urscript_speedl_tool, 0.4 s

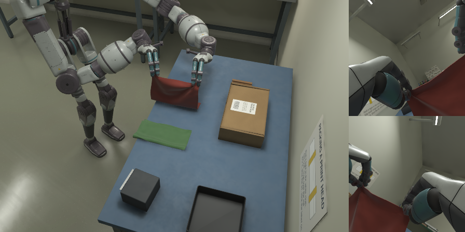R -95 895 1104, 20 57 -80, 12 -82 -56, 0, tips 24 62 148, 30 74 156, 6 69 155. L 96 909 1051, -17 58 -79, 11 81 57, 0, tips 23 -58 149, 30 -74 156, 6 -69 155. Base. Camera 1939, 0 74 68, 100 0 0

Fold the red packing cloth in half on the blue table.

speedl(in_tool([-0.029, -0.011, 0.070, 0.04, 0.00, 0.01]), a=5) # right
rq_move(255) # right
set_thumb([0.000, 0.000, 0.000]) # right
set_index([0.000, 0.000, 0.000]) # right
set_middle([0.000, 0.000, 0.000]) # right
speedl(in_tool([0.003, 0.006, 0.076, -0.04, 0.00, 0.01]), a=5) # left
rq_move(255) # left
set_thumb([0.000, 0.000, 0.000]) # left
set_index([0.000, 0.000, 0.000]) # left
set_middle([0.000, 0.000, 0.000]) # left
set_base([0.000, 0.000, 0.000])
